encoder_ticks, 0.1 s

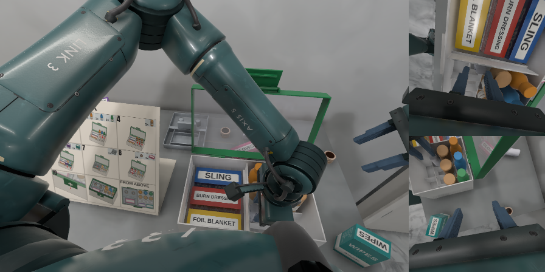R joints 85 58 -85 99 -73 72 -66, 482 -208 208, 5 46 -89, 97 19 15, 62. L joints 107 -2 -122 110 -87 61 32, 323 -23 105, 9 9 -99, 96 25 11, 32. Torso joints 426. Base. Head 21 47. Camera 104 28 553, 64 24 -73, 36 -93 0
3014,2710,1084,3169,1220,2862,1299,62,3271,2025,664,3301,1064,2738,2407,32,426,0,0,2048,2286,2584

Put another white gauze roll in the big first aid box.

2967,2719,1126,3140,1323,2793,1300,62,3323,2056,721,3322,1127,2784,2377,32,426,0,0,2048,2286,2584
